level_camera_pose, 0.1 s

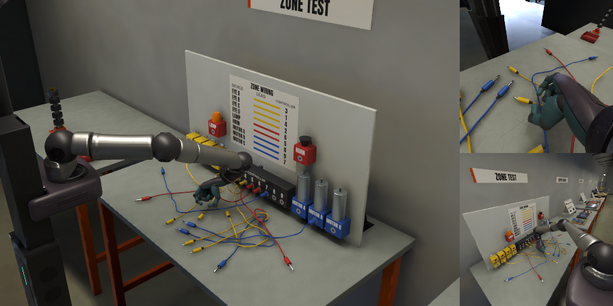R -119 1044 1618, -21 89 -41, -89 0 45, 11, tips 17 29 106, 18 66 107, 7 44 74, -10 40 66, -22 39 59. Base. Camera 1077, -1 45 89, 100 2 0
R470761655479589459411500545011t500500500i500500500m500500500r500500500l500500500 B500500500

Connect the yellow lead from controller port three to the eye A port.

R467766649481589457408500540011l500499500
